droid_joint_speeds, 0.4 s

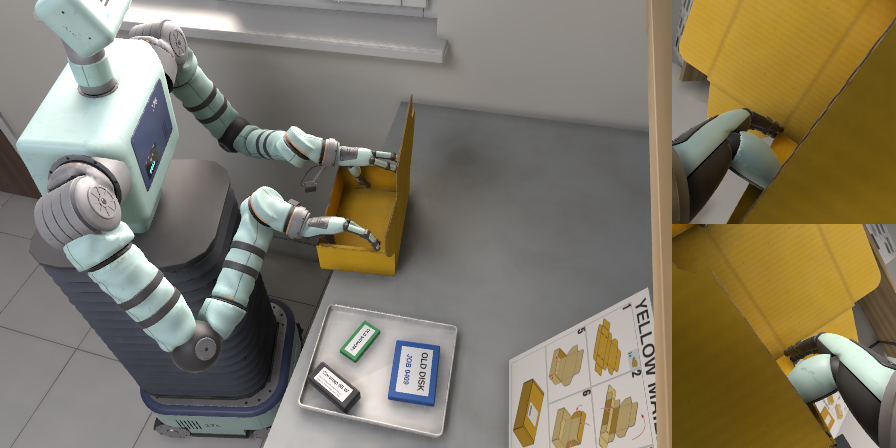R joints 32 27 -52 121 2 -113 98, 476 -114 54, 55 -25 -80, 82 -6 58, 81, tips 17 -6 103, 18 89 104, 4 91 105. L joints 21 12 -30 115 -10 -72 54, 526 98 54, 60 10 -79, -80 14 -59, 81, tips 16 6 103, 18 -89 104, 3 -92 104. Torso joints 239. Base. Camera 568 -804 952, -12 64 -76, 99 7 -9

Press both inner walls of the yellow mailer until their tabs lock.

[-0.01, 0.11, -0.15, 0.07, -0.29, 0.11, 0.11, 0.16, 0.000, 0.000, 0.000, 0.000, 0.000, 0.000, 0.000, 0.000, 0.000, -0.09, 0.20, -0.06, 0.08, -0.24, 0.42, 0.09, 0.20, 0.000, 0.000, 0.000, 0.000, 0.000, 0.000, 0.000, 0.000, 0.000, 0.001, 0.000, 0.000, 0.000]
